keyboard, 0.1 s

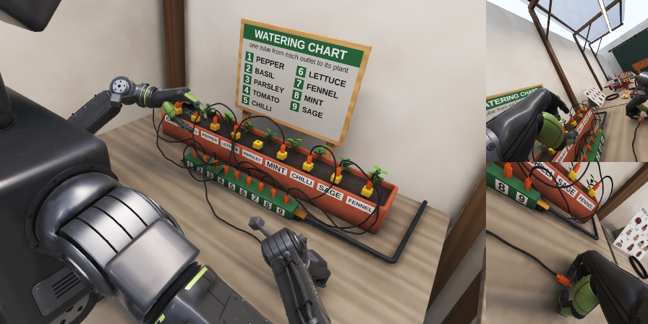R 187 661 485, 0 100 -1, 81 0 58, 17, tips 16 23 106, 17 66 108, 6 43 74, -10 40 66, -21 39 60. L -93 410 791, 71 64 -29, -67 74 0, 23, tips 15 -20 124, 15 -73 125, 7 -43 74, -10 -40 66, -21 -39 60. Base. Camera 664, 4 56 83, 100 -8 0

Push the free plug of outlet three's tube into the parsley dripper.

R> f3 z2 index 0 -1 0
